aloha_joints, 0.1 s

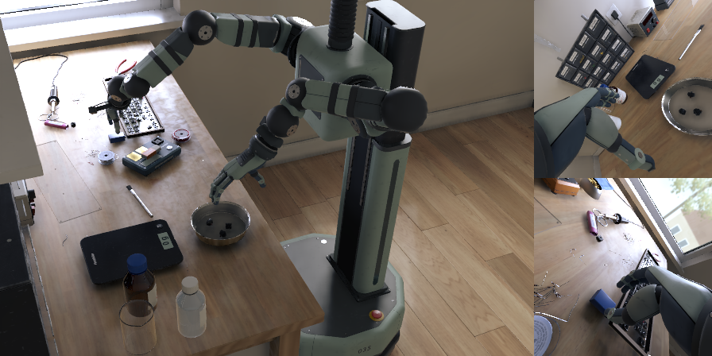R joints 111 0 6 63 55 -34 54, 587 -341 52, -1 0 -100, 0 -100 0, 39, tips 12 14 105, 20 65 106, 6 65 105, -8 34 55. L joints 159 56 39 134 61 2 -21, 431 258 202, -1 -1 -100, -100 1 1, 81, tips 12 20 98, 18 -100 98, 3 -100 100, -10 -100 96. Torso joints 628. Camera 880 1389 1166, -33 -72 -60, -92 39 3
[2.780, 0.976, 0.684, 2.338, 1.064, 0.035, -0.362, 1.00, 0.012, 0.020, 0.098, 0.018, -0.100, 0.098, 0.003, -0.100, 0.100, -0.010, -0.100, 0.096, 1.935, 0.000, 0.108, 1.093, 0.967, -0.601, 0.940, 0.48, 0.012, 0.014, 0.105, 0.020, 0.065, 0.106, 0.006, 0.065, 0.105, -0.008, 0.034, 0.055, 0.628]

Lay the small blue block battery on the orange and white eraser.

[2.779, 0.975, 0.684, 2.337, 1.063, 0.035, -0.363, 1.00, 0.013, 0.021, 0.098, 0.018, -0.099, 0.098, 0.003, -0.099, 0.100, -0.011, -0.100, 0.096, 1.921, -0.001, 0.110, 1.087, 0.964, -0.595, 0.946, 0.48, 0.012, 0.014, 0.105, 0.020, 0.065, 0.106, 0.006, 0.065, 0.105, -0.008, 0.034, 0.055, 0.627]
